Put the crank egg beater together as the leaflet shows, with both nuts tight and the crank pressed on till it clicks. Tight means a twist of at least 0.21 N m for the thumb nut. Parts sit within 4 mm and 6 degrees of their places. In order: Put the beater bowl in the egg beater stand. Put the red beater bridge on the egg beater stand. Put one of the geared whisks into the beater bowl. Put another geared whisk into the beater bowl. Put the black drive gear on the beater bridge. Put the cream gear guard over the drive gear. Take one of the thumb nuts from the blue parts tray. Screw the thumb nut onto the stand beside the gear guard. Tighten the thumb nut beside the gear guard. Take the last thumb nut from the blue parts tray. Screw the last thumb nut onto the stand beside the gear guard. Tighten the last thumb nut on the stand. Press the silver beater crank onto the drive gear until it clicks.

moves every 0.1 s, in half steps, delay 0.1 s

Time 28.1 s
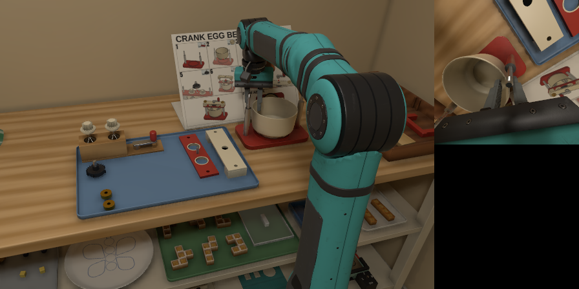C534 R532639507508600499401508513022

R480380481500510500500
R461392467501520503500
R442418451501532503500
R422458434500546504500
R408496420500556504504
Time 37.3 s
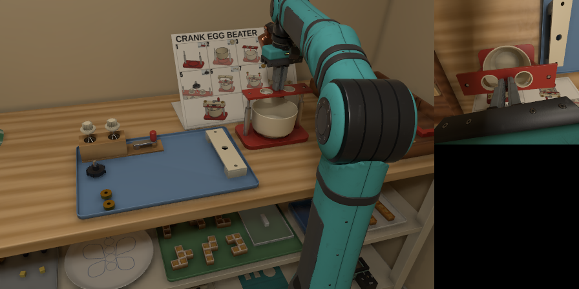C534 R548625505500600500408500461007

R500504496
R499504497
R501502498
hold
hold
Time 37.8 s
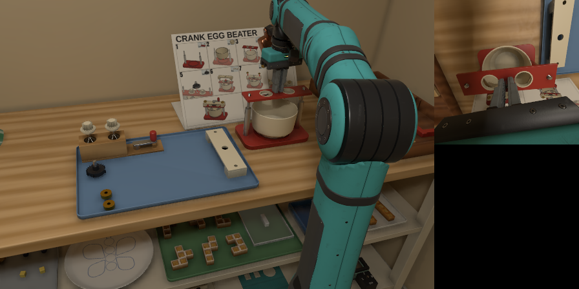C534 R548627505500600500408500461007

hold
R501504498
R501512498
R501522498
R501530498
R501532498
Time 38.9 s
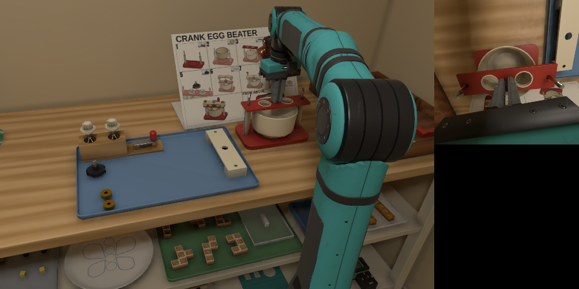C534 R548635505500600500408500461007

hold
R501500498500500500513
hold
hold
hold
R499490497
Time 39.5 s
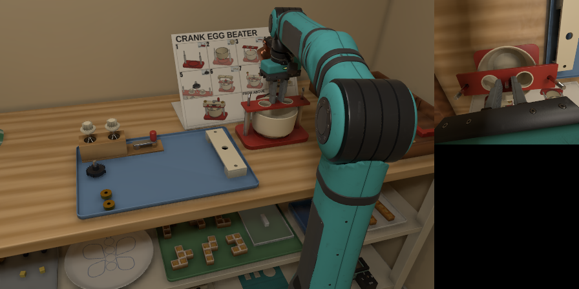C534 R548636505500600500408500461020

R499480497
R497466496
R491452495
R470444489500498500500
R441438484500496500500
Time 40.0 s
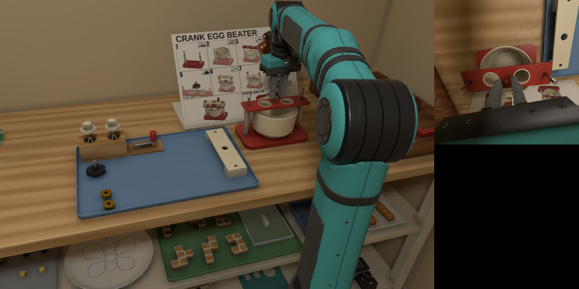C534 R546628505500600500408500460020

R406440473500490500500
R374446466500486500500
R351456458502480501500
R339466455499476502500
R336476453499470502500
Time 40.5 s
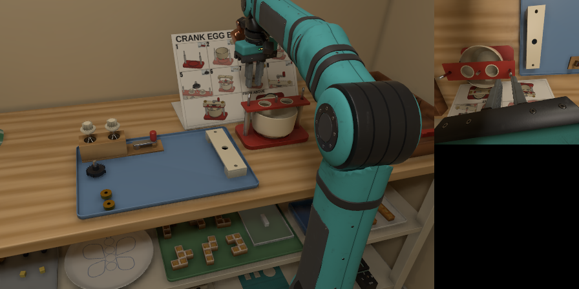C534 R519618498501600500414501449020

R334486452499462502500
R334496452499456502522
R334504452499452502500
R336512453499448502500
R336518453499446502500
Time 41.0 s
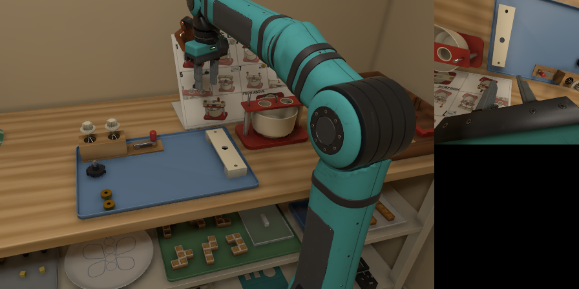C534 R488618490501600500431501427042

R336524453499444502500
R334526452501444503500
R333530454501448503500
R333530454499452502500
R336532453499458502500
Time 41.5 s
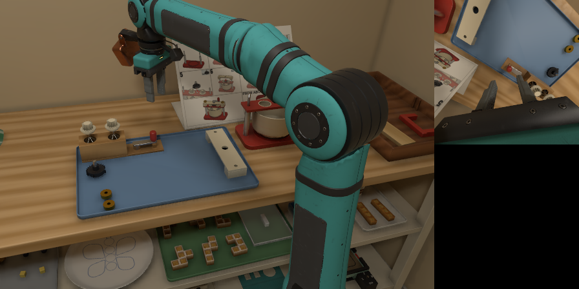C534 R454624481501600501463501407042

R337532454499462502500
R345532456499470502500
R359530460499476502500
R380528467499482502500
R410524475499486502500
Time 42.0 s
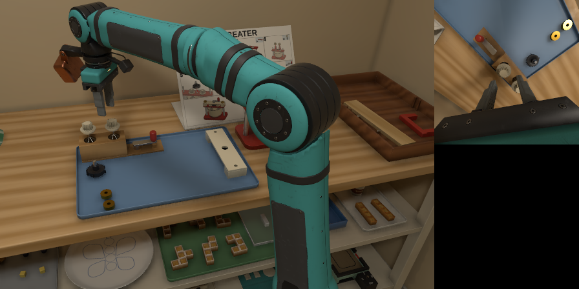C534 R424630473501600501484501401042

R439520483
R467516490
R485510495
hold
hold
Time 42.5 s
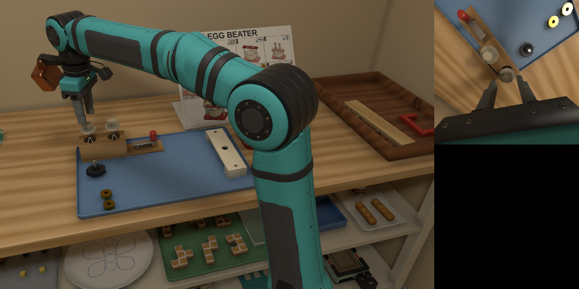C534 R415634470501600500487500401042

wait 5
R505496498
hold
hold
hold
R503498499
hold
hold
R501504498
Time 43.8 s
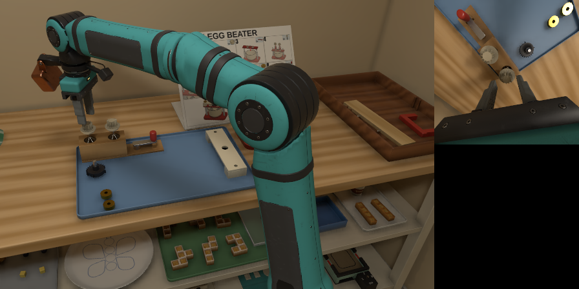C534 R416634470500600500487500401042

R501510498
R501520498
R501524498
R501526498
R501522498
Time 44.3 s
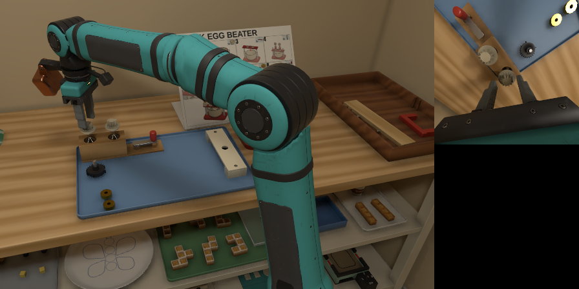C534 R415638470500600500487500401042

R501516498
R502510496
hold
hold
R503498499
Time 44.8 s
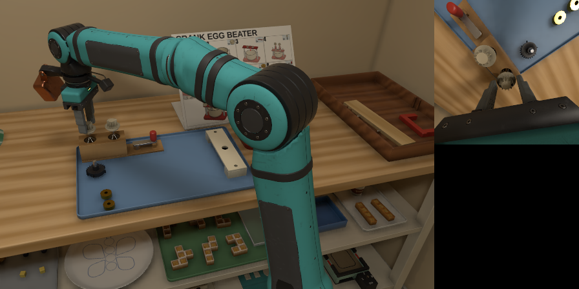C534 R415641470500600500487500401042

R503498499499500502472
hold
hold
hold
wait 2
R503484499
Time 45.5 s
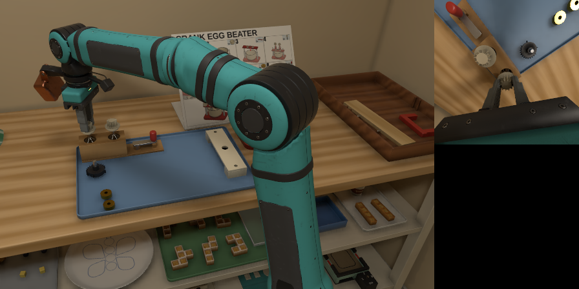C534 R415641470500600500487500401026

R503470499
R503446499
R503426499
R503404499
R507390499
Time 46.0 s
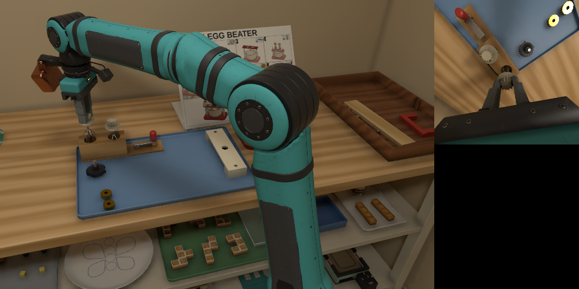C534 R415628470500600500487500401026

R523382503
R545382509
R582390519
R615400529
R645414537
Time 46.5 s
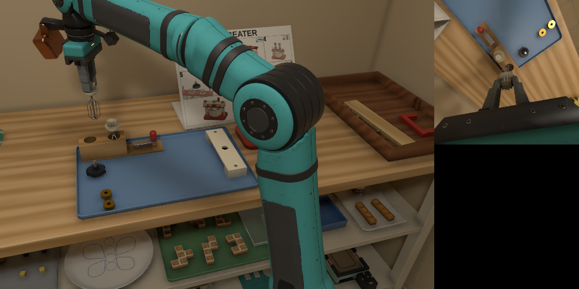C534 R426608473499600500487500401026

R661426541
R667440542
R669452543
R671464543
R671474543
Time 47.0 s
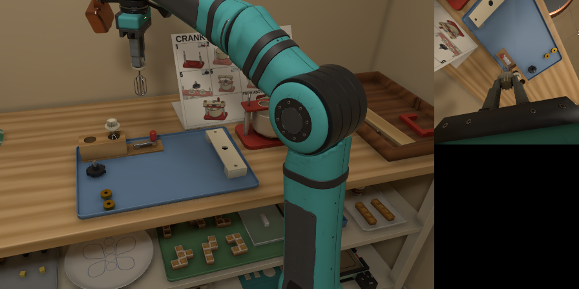C534 R462596483499600499487499401026

R671484543
R670490545
R670496545
R670502545
R671506543
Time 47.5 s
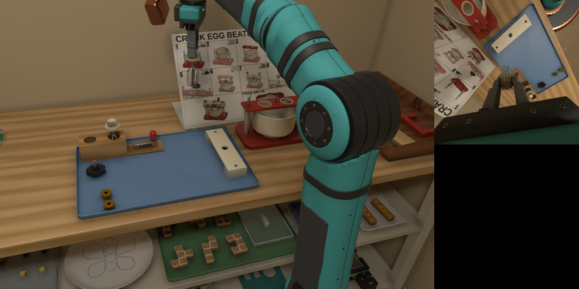C534 R493594491499600499487499401026

R671512543
R671516543
R670520545
R670524545
R666526543
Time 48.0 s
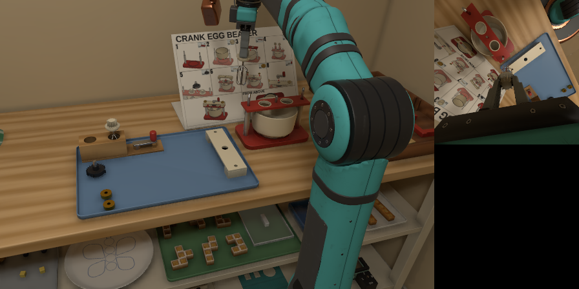C534 R527598500499600499487499401026

R655528540
R639528534
R611528529
R581526521
R550522512
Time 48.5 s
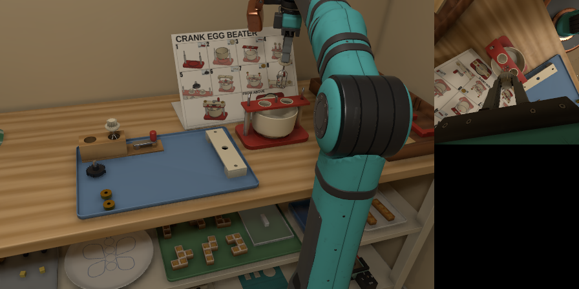C534 R555604508499600500487499401026

R526518506
hold
R503504499
hold
hold
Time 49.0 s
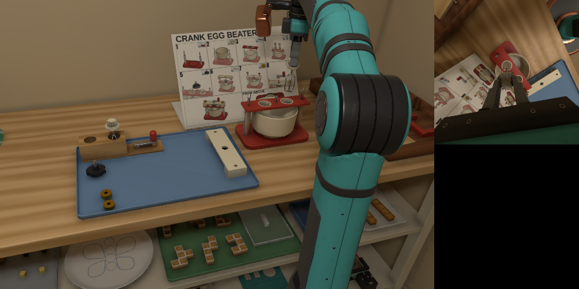C534 R557606508500600500487500401026

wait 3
R497498496
hold
R497498496
hold
hold
R498512499
R498528499
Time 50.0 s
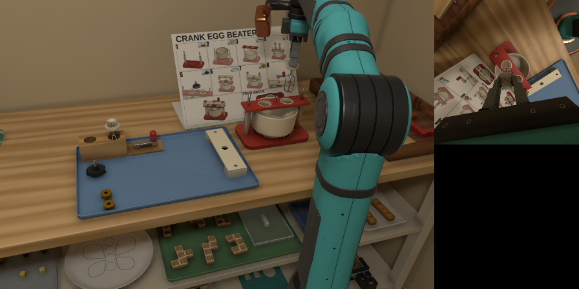C534 R557606508500600500487500401026

R499548497
R499562497
R499572497
R499578497
R499580497
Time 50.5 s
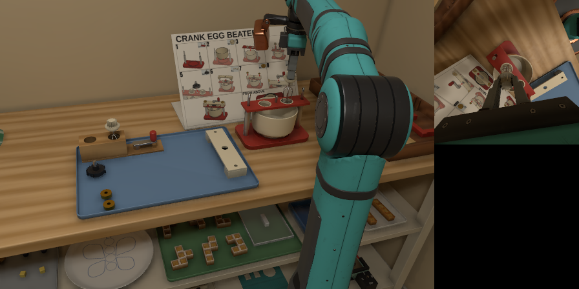C534 R556619508500600500487499401026

R499576497
R499566497
R499556497
R499540497
R499524497
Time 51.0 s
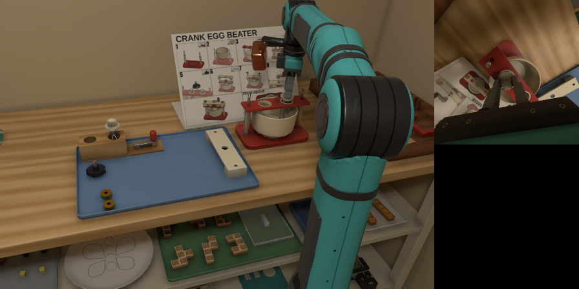C534 R556633508500600500487500401026

R499512497
hold
R501500498
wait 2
R499500497500500500510
R499500497500500500509
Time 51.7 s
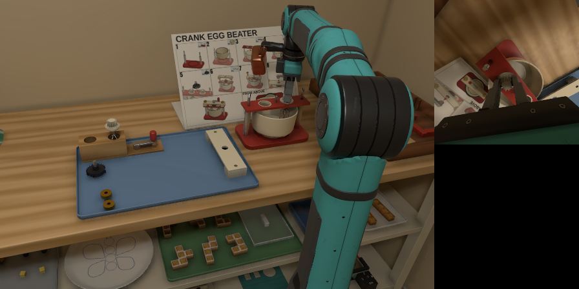C534 R556635508500600500487500401028

hold
hold
R501492498
R501482498
R496470498
R490460497
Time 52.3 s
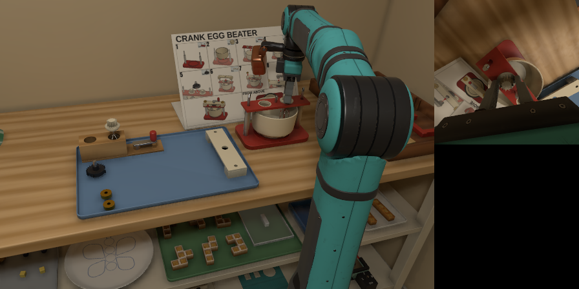C534 R556634508500600499487499401035

R471456490
R446454482
R412454474
R380456467
R359464460
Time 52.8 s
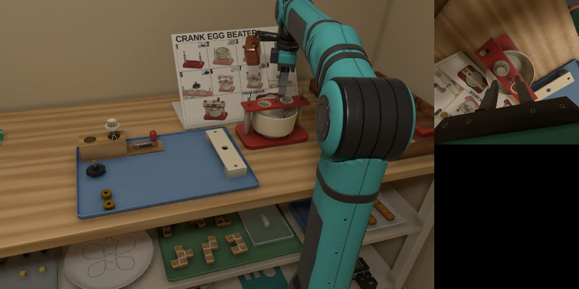C534 R547625506500600500487500401035

R347470457
R343480457
R341486456
R341494456501500503507
R341502456
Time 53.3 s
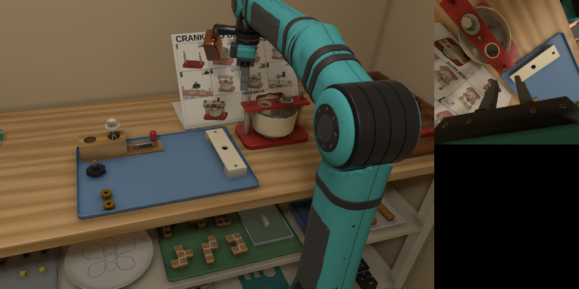C534 R516620498501600500487500401036

R341508456
R339514455
R339518455
R339522455
R342524454
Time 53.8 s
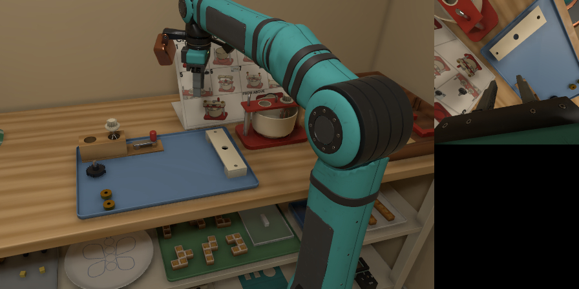C534 R483623489500600500487500401042

R342524454
R341526456
R343526457
R353526459
R367526462
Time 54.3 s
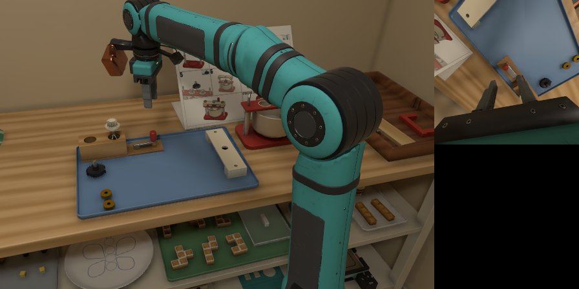C534 R451628480500600500487500401042

R390524469
R416520476
R444518483
R470512489500500500500
R487508494
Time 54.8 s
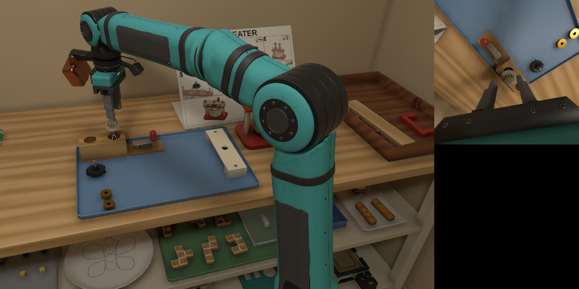C534 R431633475500600500487500401042

R496504498
hold
hold
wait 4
R505496498
R507496499
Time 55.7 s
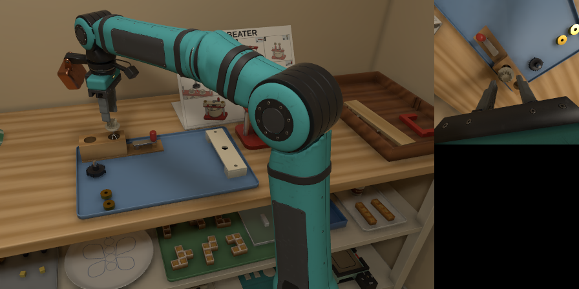C534 R430634475500600500487500401042

hold
hold
hold
R503504499
R503512499
R503520499
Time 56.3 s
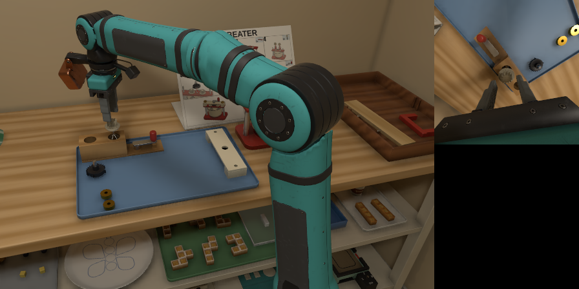C534 R431635475500600500487500401042

R503524499
R503524499
R504524500
R504518497
R503510499
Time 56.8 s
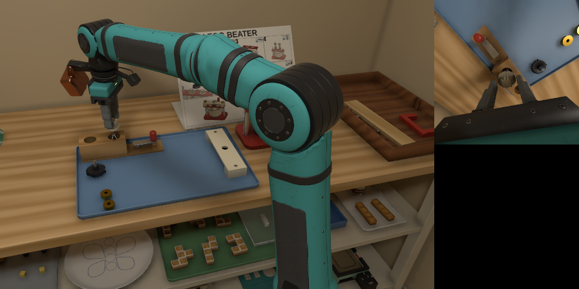C534 R431640475500600500487500401042

hold
hold
R503498499500500500472
hold
hold
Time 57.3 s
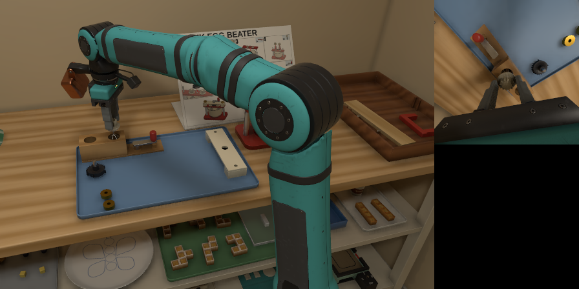C534 R431641475500600500487500401026

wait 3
R504486497
R504472497
R504454497
R501442498
R503432499
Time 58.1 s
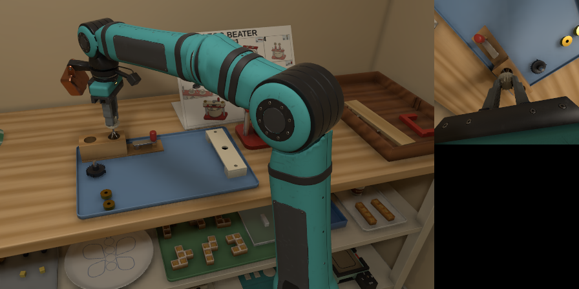C534 R431636475500600500487500401026

R504426500
R521420504
R543420508
R576420518
R608422525
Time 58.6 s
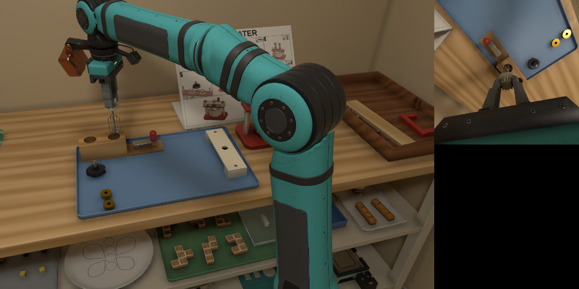C534 R435622476500600500487500401026

R636426533
R652430536
R660434538
R662438539
R664442540
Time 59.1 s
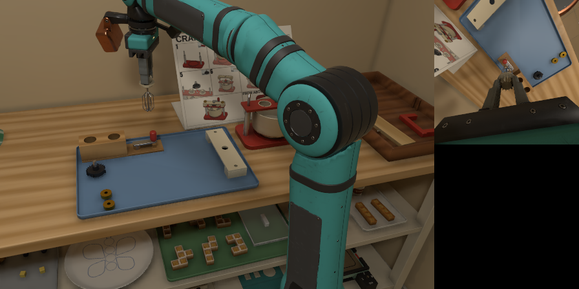C534 R463608483500600500487500401026

R664448540
R665454541
R665462541
R665470541
R663480542
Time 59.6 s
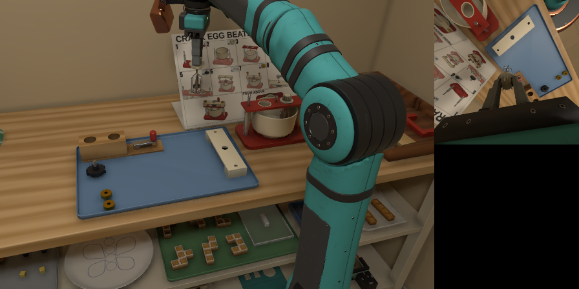C534 R499598493499600500487500401026

R661490541
R657502539
R646516535
R630528532
R602538524
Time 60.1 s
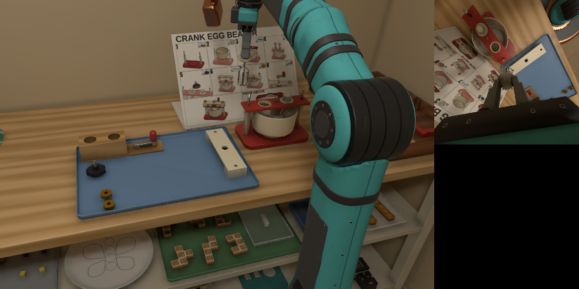C534 R527598500499600500487500401026

R576542518
R546536510
R524526505
hold
hold
